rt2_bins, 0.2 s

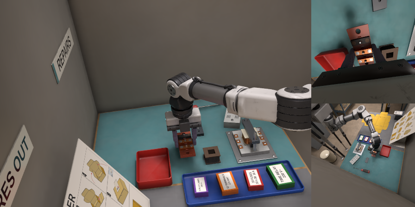R 786 -82 49, 0 -1 -100, -100 0 0, 49. Base. Camera 846 821 785, 2 -85 -53, -99 6 -13

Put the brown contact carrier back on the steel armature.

0 117 128 168 128 128 128 156 128 128 128
